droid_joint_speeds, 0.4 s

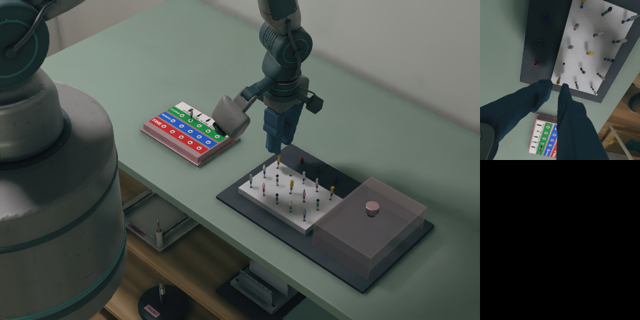R joints 16 62 103 11 16 -111, 529 -129 81, 1 5 -100, -100 9 0, 15. Torso joints 400. Camera -487 -834 1081, 60 47 -64, 62 -78 1

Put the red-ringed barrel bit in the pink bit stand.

[0.02, 0.02, -0.02, 0.00, 0.00, -0.02, 0.83, 0.000]
